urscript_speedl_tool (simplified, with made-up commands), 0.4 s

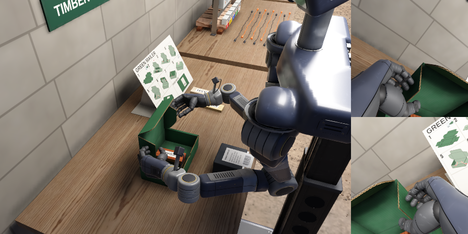R -2 736 941, -66 30 -68, -72 -2 69, 33, tips 16 22 124, 21 72 125, 4 67 125, -12 67 121, -28 67 110. L -85 736 722, -2 30 95, 100 2 2, 31, tips 16 -22 124, 21 -71 125, 4 -66 125, -13 -65 121, -28 -69 110. Base. Camera 1767, -1 63 78, 100 1 0

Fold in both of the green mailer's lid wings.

right: speedl(in_tool([0.009, -0.022, 0.027, 0.23, 0.00, -0.07]), a=5)
right: rq_move(138)
right: set_thumb([0.000, 0.013, 0.002])
right: set_index([0.002, 0.005, -0.002])
right: set_middle([0.000, 0.008, 0.000])
right: set_ring([-0.003, 0.004, -0.002])
right: set_little([0.000, 0.000, 0.000])
left: speedl(in_tool([0.008, 0.023, 0.028, -0.24, 0.00, 0.08]), a=5)
left: rq_move(136)
left: set_thumb([0.000, -0.014, 0.000])
left: set_index([-0.003, -0.011, -0.006])
left: set_middle([0.000, -0.003, -0.002])
left: set_ring([0.000, -0.010, 0.001])
left: set_little([0.001, -0.011, -0.003])
set_base([0.000, 0.000, 0.000])
